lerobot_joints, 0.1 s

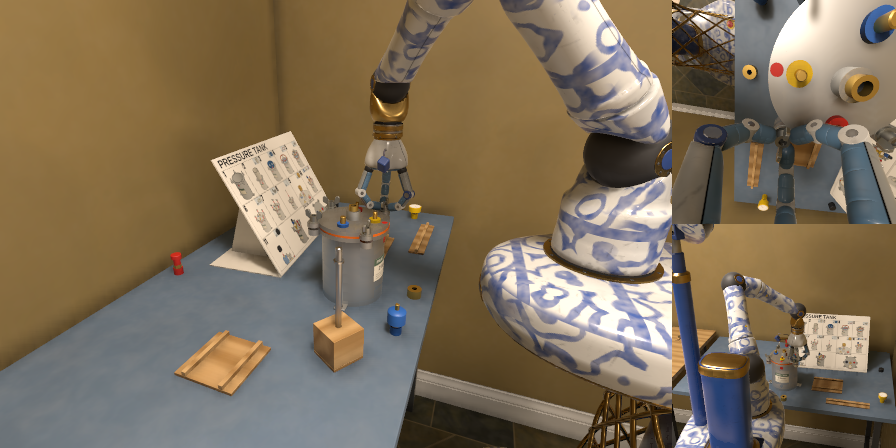R joints -36 42 -69 119 49 57 -38, 432 -114 171, -1 2 -100, 93 -37 -1, 14, tips 0 -18 133, 13 7 132, -9 9 134. Torso joints 582. Base. Camera 276 649 453, 30 -87 -38, -94 -33 0
{"j1.pos": -36.4, "j2.pos": 41.9, "j3.pos": -69.5, "j4.pos": 118.6, "j5.pos": 49.2, "j6.pos": 56.8, "j7.pos": -38.5, "grip.pos": 10, "thumb_x.pos": 0.0, "thumb_y.pos": -17.5, "thumb_z.pos": 132.6, "index_x.pos": 13.1, "index_y.pos": 7.3, "index_z.pos": 132.4, "middle_x.pos": -9.2, "middle_y.pos": 8.6, "middle_z.pos": 133.8, "t1.pos": 582.4, "forward.pos": 0.0, "left.pos": 0.0, "turn_left.pos": 0.0}

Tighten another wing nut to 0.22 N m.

{"j1.pos": -38.5, "j2.pos": 46.2, "j3.pos": -73.7, "j4.pos": 118.9, "j5.pos": 53.7, "j6.pos": 60.1, "j7.pos": -15.6, "grip.pos": 7, "thumb_x.pos": 0.0, "thumb_y.pos": -18.0, "thumb_z.pos": 132.9, "index_x.pos": 13.2, "index_y.pos": 7.6, "index_z.pos": 132.0, "middle_x.pos": -7.2, "middle_y.pos": 4.6, "middle_z.pos": 132.8, "t1.pos": 582.7, "forward.pos": -0.1, "left.pos": 0.0, "turn_left.pos": 0.0}
